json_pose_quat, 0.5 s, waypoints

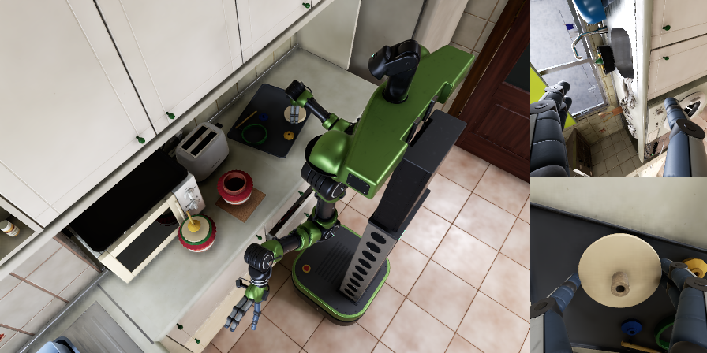R 569 -288 945, 0 0 -100, -53 85 0, 105, tips 0 -60 146, 12 62 147, -12 62 147. L 67 669 1103, -23 91 -33, -24 -39 -89, 126, tips 0 75 145, 12 -74 147, -12 -74 147. Base. Camera -185 769 2382, 37 -39 -84, -77 -63 -5
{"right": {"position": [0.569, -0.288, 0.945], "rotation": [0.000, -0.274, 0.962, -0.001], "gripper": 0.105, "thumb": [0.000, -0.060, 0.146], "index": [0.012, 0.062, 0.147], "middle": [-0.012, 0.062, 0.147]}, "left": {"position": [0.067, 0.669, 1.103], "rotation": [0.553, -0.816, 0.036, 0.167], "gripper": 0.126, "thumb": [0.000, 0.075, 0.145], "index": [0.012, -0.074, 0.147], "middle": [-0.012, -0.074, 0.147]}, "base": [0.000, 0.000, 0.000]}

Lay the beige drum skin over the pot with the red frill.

{"right": {"position": [0.560, -0.107, 1.007], "rotation": [-0.010, -0.353, 0.936, 0.004], "gripper": 0.090, "thumb": [0.000, -0.042, 0.148], "index": [0.012, 0.046, 0.149], "middle": [-0.012, 0.046, 0.149]}, "left": {"position": [0.067, 0.669, 1.102]}}
